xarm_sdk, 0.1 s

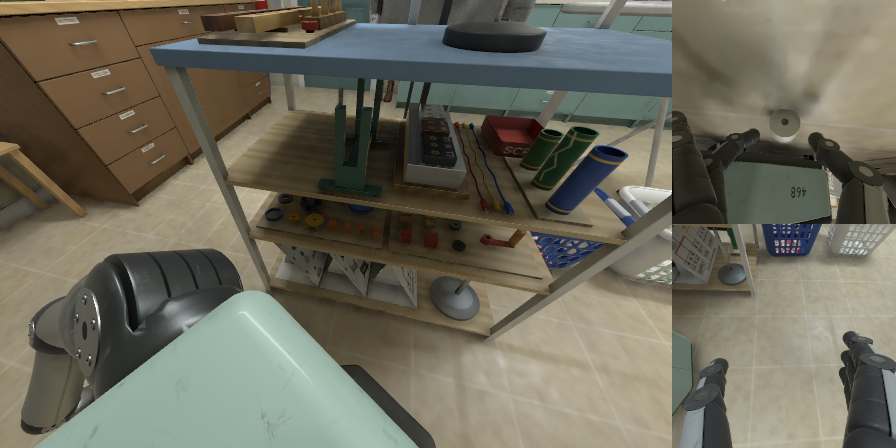R 307 -573 470, 63 27 -73, 49 -86 11, 126, tips 0 -75 145, 23 74 147, 0 74 147, -23 74 147. L -144 404 42, 34 -56 -75, 85 53 -1, 55, tips 0 37 145, 23 -103 129, 0 -36 147, -23 -103 129. Base. Head 42 46. Camera 109 54 902, 52 47 -72, 67 -74 0
right.set_servo_cartesian([306.8, -573.2, 470.3, 171.5, -42.3, 35.5])
right.set_gripper_position(850)
right.move_thumb(0.0, -75.3, 145.1)
right.move_index(23.0, 73.6, 146.7)
right.move_middle(0.0, 73.6, 146.7)
right.move_ring(-23.0, 73.6, 146.7)
left.set_servo_cartesian([-143.7, 403.9, 42.1, -179.5, 41.2, 122.1])
left.set_gripper_position(372)
left.move_thumb(0.0, 37.3, 144.8)
left.move_index(23.0, -102.6, 129.3)
left.move_middle(0.0, -35.6, 146.6)
left.move_ring(-23.0, -102.6, 129.3)
base.move(0.0, 0.0, 0.0)
head.move(42.0, 45.8)

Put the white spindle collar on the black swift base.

right.set_servo_cartesian([306.9, -573.2, 470.0, 171.5, -42.2, 35.5])
left.set_servo_cartesian([-140.4, 398.8, 26.8, -179.5, 41.0, 122.1])
left.set_gripper_position(376)
left.move_thumb(0.0, 37.7, 144.9)
left.move_index(23.0, -102.2, 128.8)
left.move_middle(0.0, -36.3, 146.6)
left.move_ring(-23.0, -102.2, 128.8)
